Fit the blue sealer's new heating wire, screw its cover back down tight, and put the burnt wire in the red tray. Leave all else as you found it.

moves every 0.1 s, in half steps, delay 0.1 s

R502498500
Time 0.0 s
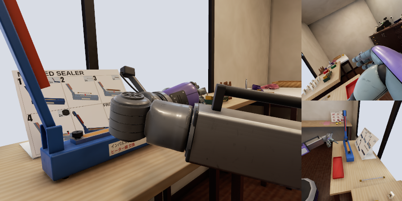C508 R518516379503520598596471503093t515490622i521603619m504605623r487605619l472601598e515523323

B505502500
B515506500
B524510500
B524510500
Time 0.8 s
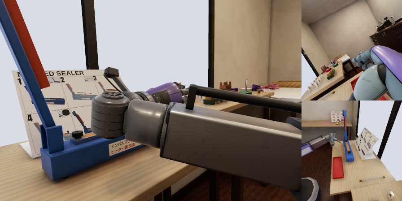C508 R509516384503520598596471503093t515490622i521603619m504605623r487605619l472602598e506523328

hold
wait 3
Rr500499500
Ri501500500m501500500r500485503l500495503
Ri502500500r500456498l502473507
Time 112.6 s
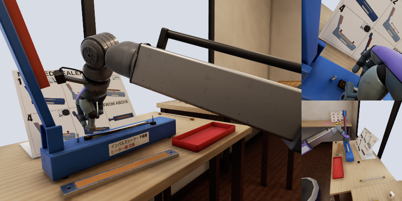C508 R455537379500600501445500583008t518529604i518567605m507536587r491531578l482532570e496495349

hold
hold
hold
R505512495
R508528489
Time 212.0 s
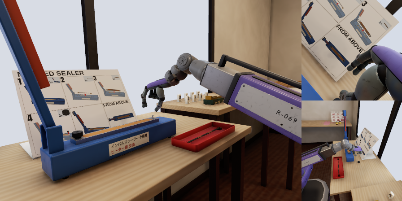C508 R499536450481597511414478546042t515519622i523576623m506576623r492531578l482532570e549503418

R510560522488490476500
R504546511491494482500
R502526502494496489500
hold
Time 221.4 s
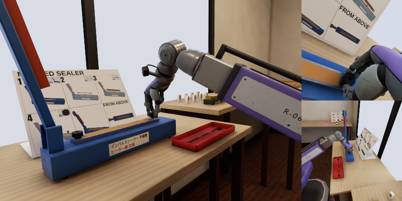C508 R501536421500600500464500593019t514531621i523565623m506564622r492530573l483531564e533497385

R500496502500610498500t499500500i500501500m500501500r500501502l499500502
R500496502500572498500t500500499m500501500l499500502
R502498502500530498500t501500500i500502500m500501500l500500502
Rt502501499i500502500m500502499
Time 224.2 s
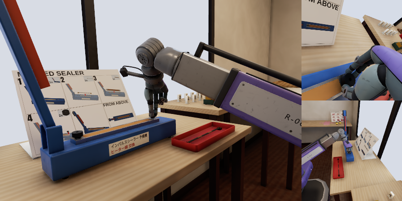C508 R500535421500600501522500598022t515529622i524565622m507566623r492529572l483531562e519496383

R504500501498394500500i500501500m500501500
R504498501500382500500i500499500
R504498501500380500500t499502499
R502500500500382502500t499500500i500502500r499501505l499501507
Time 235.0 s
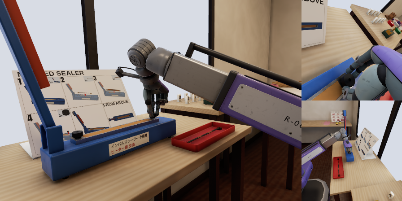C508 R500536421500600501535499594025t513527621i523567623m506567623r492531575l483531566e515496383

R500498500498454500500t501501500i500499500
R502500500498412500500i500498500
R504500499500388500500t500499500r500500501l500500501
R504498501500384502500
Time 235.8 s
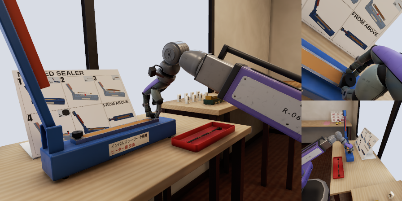C508 R500536421502600500429501571026t514527622i523567623m506569623r492531576l483531567e540497391

R504498503499382504500t500504500i500496500m500495500l500501502
R502498500499396504500m500495500
R502498500498476502500t500504500
R502498500498562500500t500504499m500499499r500499499
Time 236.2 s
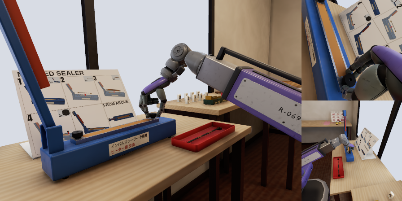C508 R500536421500600501400500498023t516528622i524565623m506565623r491532578l482532570e544497408

R502498498500606500500t500512496i499495499m500495498r500499496l501499497
R502498500502616502500t502519493i499491498m499490496
R502498500502616500500t503519492i498490497m499489495r500499496l502499496
R502498502502616500500t503520493i498489497m499487495r500499496l502500496
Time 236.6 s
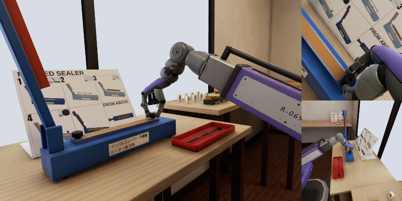C508 R500536421500600500416500555020t515530621i524565623m506566623r491531576l482532568e543497395

R502498502502616500500t502519493r500499496l502500496
R502496500502616500500t501515495i499492498m500491497l501500498
R502496500500618500500t500505498i500497499m500497499r500500501l500500501
R502496500500602498500t499500500i500501500m500501500r500501502l499500502
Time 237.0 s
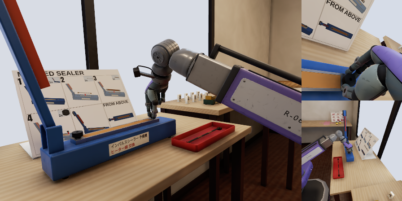C508 R500536421500600500484500599019t516530621i523564623m506565623r491530573l484531563e528497383

R502496500500522498500m500501500
R504498501500438500500t500499500i500501500m500501500l500500502
R506498501500394500500i500501500m500501499
R504498501500382500500t500499499i500502500m500502500
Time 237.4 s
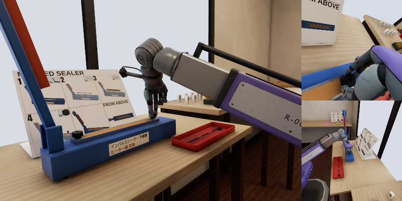C508 R500536421500600500505500600023t516528622i524566623m506566623r491531575l482531565e523497383

R502498500500382502500m500502500
R502498500499382504500t500501500i500499500m500499500
R502496502499382504500i500499500m500499500r500500501l500500501
R502496502499380504500t499499501r500500503l499501505
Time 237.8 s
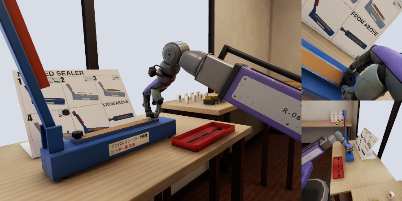C508 R500536421502600500430501571025t516528621i524568623m506568623r491531575l483531566e540497390

R502496500499384504500t499502501i500501500m500496500
R502496500499398504500t499503500i500501500m501500500
R500496502499474504500t499500500i500501500
R500498502500560502500t500507497i499496499m500497498r500500498l501500499
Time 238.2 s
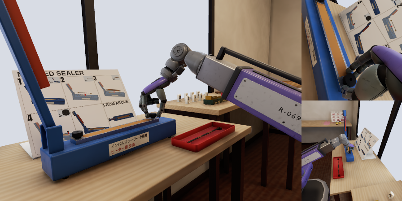C508 R500536421501600501400501499024t515528622i524568623m506566623r491531578l481532570e544497408

R502498498500606500500t501516494i499491498m499492497r500499496l502500497
R502498498502616502500t503521492i499489498m499490496l502499496
R500496500502616502500m499490496r500499496l502499496
R500496500502616500500t503518494m500490496r500499496l502499496
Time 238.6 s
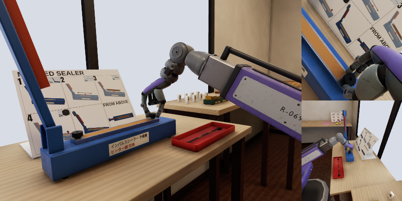C508 R500536421501600500416501555020t514531621i524565622m506566622r492531576l482531568e543498395

R500496502502618500500r500499496l501499496
R500496502502616500500t502513496i499494499m500492498l501500498
R502496502502616500500t501505498i499498499m499497499r500500501l500500501
R502496500502600498500t500500499i500501500m499501500r500501502
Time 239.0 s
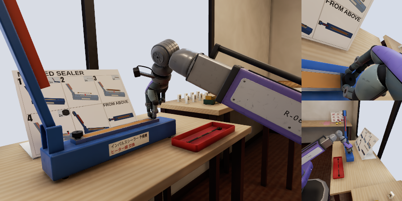C508 R500536421500600499484501599020t514530621i524565623m506566622r492529572l483530563e528497383

R502496500502524498500l500500503
R502498502500440498500t500500499i500501500m500501500
R504498501498394500500t500499500i500501500m500501500
R502498500500382500500t499500500
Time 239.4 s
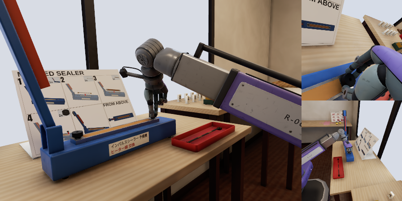C508 R500536421501600500505500600024t515528621i524566623m506567622r492530574l483530565e523497383

R502498500500382502500
R502498500500382502500t501499501i500502500m501501500r499501504l499502505
R502496500499382504500t501506499i499498499m501497499r499501502l499502504
R502496502499382504500t502512497i499495499m500494498r500499497l500501500
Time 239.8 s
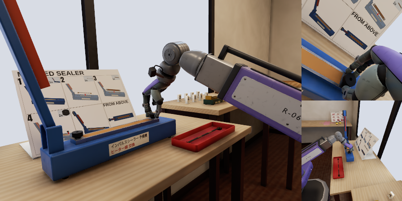C508 R500536421502600500430501571025t514527621i524567623m506568622r492531575l483530566e540498391

R502496502499384504500t502517494i499491498m500491497r500499496l502499496
R502496502499396504500t502517494i499491498m500491497r500499496l502500496
R500496500500476502500t501517494i499491498r500499496l502500496
R500496500498560502500r500499496l501500496
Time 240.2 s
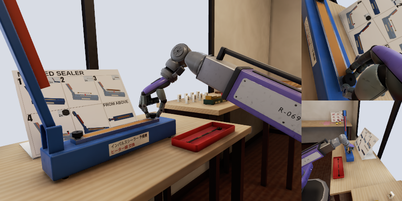C508 R500536421500600501400500499020t516531621i524566622m506566622r491530574l483531565e544497408

R500496498500604502500r500499496l501499496
R502496500500616502500r500499496l500499496
R500496500502618500500r500499496l500500497
R500496500502616500500
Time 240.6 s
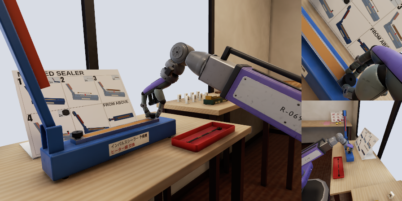C508 R500536421500600499416501554020t515531621i524566622m507566622r492529570l484530560e543498395

R502496502502616500500r500500496l500501499
R502496502502618500500t502513496i499494499m499494498r500500497
R502496502502616498500t500504499i499498500m500498500r500500499
R502496500502608498500t499500500i500501500m500501500r500500502l500499501
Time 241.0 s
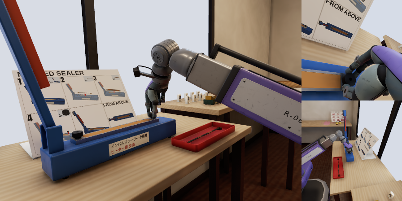C508 R500536421500600499485501599020t515531621i524566622m507565622r492529566l483531557e528497383

R502496500500570498500t499500500
Rt501500500i500501500m500502500
hold
R500498502500500500500t502501499
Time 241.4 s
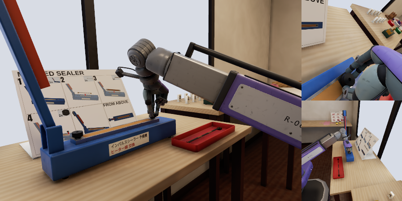C508 R500536421500600500535500594023t513528622i524567622m507566622r492529568l483530558e515496383

hold
Ri500499500
R502500500500492500500i500498500
R502500500500454500500t502502499
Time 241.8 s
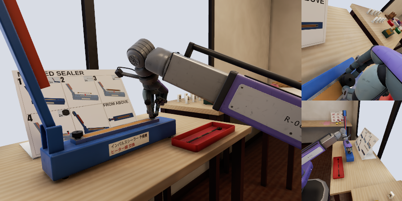C508 R500536421500600500536500593025t514528621i524567623m506567622r492529568l483530558e514496384

R502498500498410500500
R504498501500388500500
R502498500500384502500t500502500
R504498501500384502500
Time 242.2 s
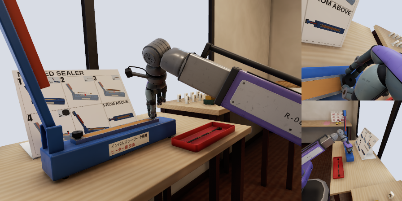C508 R500536421501600500484500599023t516529620i524566623m506568622r492529568l483530558e527497383

R504498503500384502500t499498501i500501500m500501500r500503509l499503512
R504498503499384504500t499505499i499498499m500498499r500502508l499502511
R502498500499382504500t500512497i499494499m500494499r500501503l500501506
R502498500500384502500t501519494i498491498m499491497r500499496l501500497
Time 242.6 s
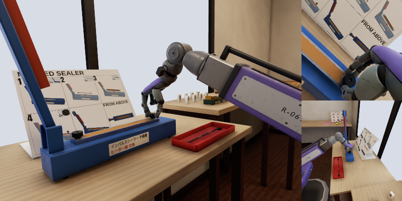C508 R500536421501600500416501555024t516528621i524566623m506568622r492530575l482531566e542497395

R502496502498398502500r500499496l502500496
R501498504498474502500t500518493i499491498m499492497r500499496l502500496
R501498504500558502500r500499496l501500496
R502498500500604500500t499519493m500493498r500499496
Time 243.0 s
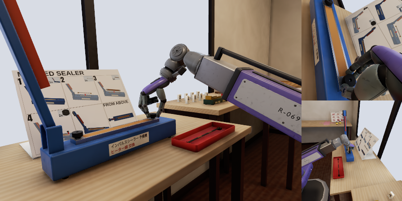C508 R500536421500600500400500500019t518530621i523563622m506564621r492530572l483531563e544497408

R502498502500616500500r500499496l500499496
R502498502502618500500t500518494r500499496l500500497
R502498502502616500500
R502498502502618500500m500492497r500500496l500500498
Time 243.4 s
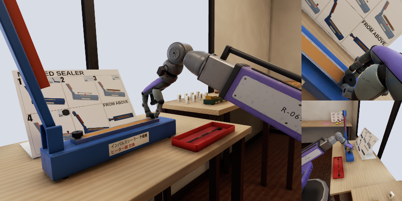C508 R500536421501600500429501570019t517531621i524563622m506565622r492528568l483531559e540498391

R502498502502618500500t500513496i499493499m500494498r500500498l500500499
R504498503502618500500t500505498i500498499m500498499r500500501l500500501
R504498503500600498500t501500500i500501500m499500500
R504498501500522498500t500499500m500501500
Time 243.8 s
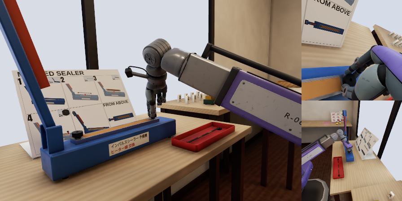C508 R500536421500600500505500600019t516530621i524563623m506565622r492528565l483531557e523497383

R502498500500438500500i500501500m500501500
R504500501500394500500t500500499i500501500m500501500
R504498501500384500500t499499499i500502500m500502500
R504498501500382502500m500501500
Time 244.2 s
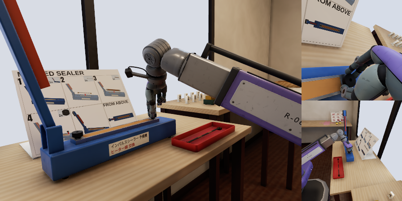C508 R500536421501600500484500599024t517528622i524566623m506567622r492528567l483531558e527497383

R502498500499382504500t499501500i499499500m500499500
R502496500499382504500t499500500i500499500m500499500r500501503l500500502
R502496502499384504500t498499501i499500500m500500501r499503511l499501513
R502496502499382504500t499498501i500501500m500497501
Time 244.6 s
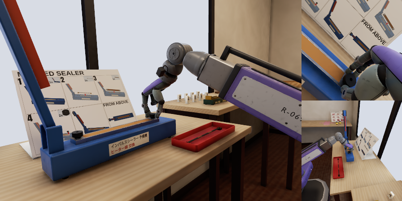C508 R500536421501600500416501555024t516528621i524567623m506567622r492528568l483531559e542498395

R502496502499398504500t500503500i499498500m500499500r499502507l500502509
R500496502500476502500t501513497i499493499m500495498r500500498l501501500
R500496500500558502500t502521493i499489498m500491496r500499496l502499496
R501496496500604502500t502521493i499489498
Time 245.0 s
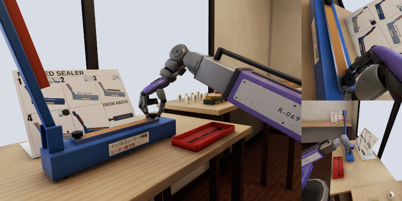C508 R500536421501600500400501500022t515528622i523565623m506565622r491531578l482532569e543497409

R500496498502616502500m500492497r500499496l501499496
R500496498502616502500t505520493i498489497m500491497r500499496l501499496
R500496498502618500500r500499496
R500496500502616500500r500499496l501500496
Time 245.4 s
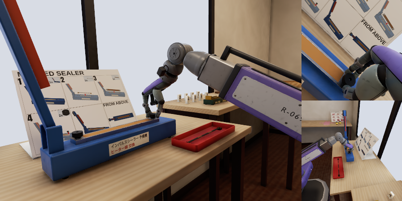C508 R500536421501600499429501571019t513530621i524564623m506564622r492530573l483531564e540498391

R498496500502614500500t504515495i499491498m500494498l501500498
R498496500502616500500t501505498i500497499m500498499r500500501l500500501
R498496500502600498500t499500500i500501500m500501500
R498496500502524498500t499500500m500501500
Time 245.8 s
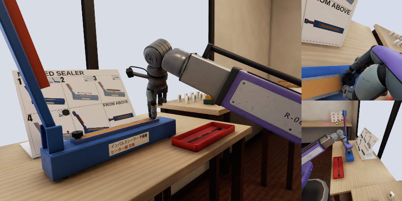C508 R500536421500600499505501600020t514529622i524565623m506564622r492529570l484530561e523497383

R500498502500440500500t501500500i500501500m500501500
R504498501498394500500t501500499i500501500
R504498501500382500500t501498499i500503500m500502499
R502498500500384502500
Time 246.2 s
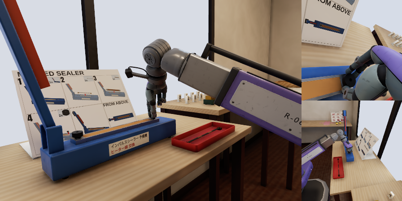C508 R500536421501600500484500599024t514528622i524567623m506566623r492529572l483530563e528497383

R502498500499384504500t500499500i500501500m500500499
R502496500499384504500t500501500m500499500r500501502l500501502
R502496502500382502500t501500501i500499500m500501501r499502506l499502508
R500496502500382502500t501503501i500496500m500503501
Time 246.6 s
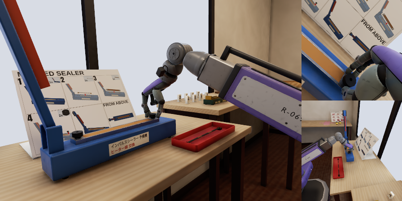C508 R500536421501600500417501555027t514526621i524568623m506567622r492529573l483530563e542498394

R502496502497398504500t501504501i500496500l499502506
R502498502497474504500t501502500i500496500
R502498500498560502500t501505498i500499499m500497499r500500499l500501501
R501498496500606500500t501512496i499495499m500492498r501499496l501500497
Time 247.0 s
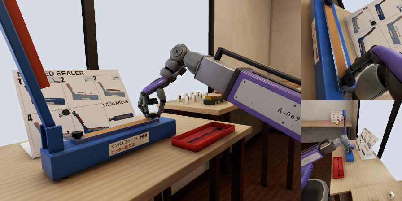C508 R500536421500600500400500500025t515528622i524566623m506570623r491531579l482532570e544497409

R500498500502614500500t503520493i499492498m499489497
R500498502502616500500i498491497r501499496l502499496
R500496502502616500500t503519493i498490497m499491497r500499496l501499496
R502496502502616500500m500491497r500499496
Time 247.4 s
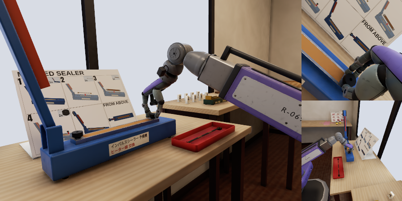C508 R500536421501600499429501570019t515531621i524564623m506566622r492530576l483532567e540498391

R502496502502618500500t501514495i499493498m500494498l501500498
R502496502502616500500t500505499i500497500m500498500r500500501l500500501
R502496502502610498500t499500500i500501500m500501500r500501503l500500502
R502496500500570498500t500499500
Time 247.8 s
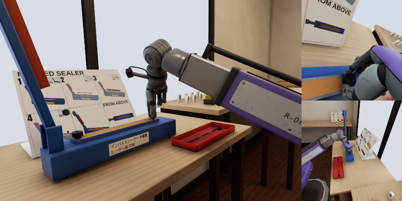C508 R500536421500600500504500600020t515530621i524564622m506566622r492530573l483531564e523497383

R502498500500528498500i500501500m500501500
Rt501500500i500501500m500501500
hold
R502498500498492500500
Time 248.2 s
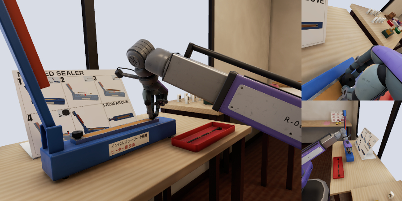C508 R500536421500600501536499593024t515528622i524566623m506567622r492530576l483531565e514497383

R502498500498452500500t500501499m500499500
R502498500500410502500
R504500501500388502500
R504500501500384502500
